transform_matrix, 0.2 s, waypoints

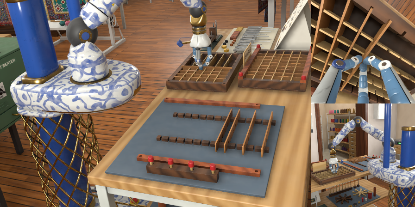R 368 402 45, 2 -5 -100, -2 100 -5, 0, tips 0 -10 147, 5 4 146, -6 4 146. Base. Camera 871 -1140 671, -39 81 -44, 92 38 -12
matrix: -1.000 -0.016 0.016 0.368 -0.017 0.999 -0.052 0.402 -0.016 -0.052 -0.999 0.045; gripper: 0.000; thumb: 0.000 -0.010 0.147; index: 0.005 0.004 0.146; middle: -0.006 0.004 0.146
base: 0.000 0.000 0.000

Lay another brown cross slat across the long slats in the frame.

matrix: -1.000 -0.016 0.017 0.368 -0.017 0.999 -0.051 0.402 -0.016 -0.051 -0.999 0.042; gripper: 0.009; thumb: 0.000 0.007 0.137; index: -0.013 -0.008 0.133; middle: 0.012 -0.007 0.132
